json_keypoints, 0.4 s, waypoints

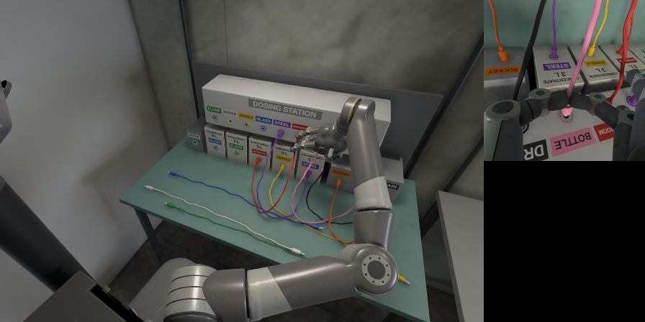R 714 -83 1057, 38 34 -86, -19 94 29, 0, tips 0 -6 159, 30 94 177, 0 15 160, -30 94 177. Base. Camera -73 -213 1648, 65 40 -65, 50 -86 -2
{"arm": {"points": [669.1, -124.6, 1160.6, 716.1, -92.6, 1054.5, 712.3, -73.9, 1060.3], "thumb": [0.0, -6.5, 158.6], "index": [30.3, 94.3, 176.5], "middle": [0.0, 15.1, 159.5], "ring": [-30.3, 93.9, 176.7]}, "base": [0.0, 0.0, 0.000]}

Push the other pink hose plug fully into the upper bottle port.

{"arm": {"points": [683.2, -119.0, 1157.5, 730.7, -86.9, 1051.6, 726.9, -68.2, 1057.4], "thumb": [0.0, 3.4, 151.5], "index": [30.3, 94.5, 176.4], "middle": [0.0, 0.1, 151.5], "ring": [-30.3, 94.1, 176.5]}, "base": [0.1, 0.0, 0.000]}
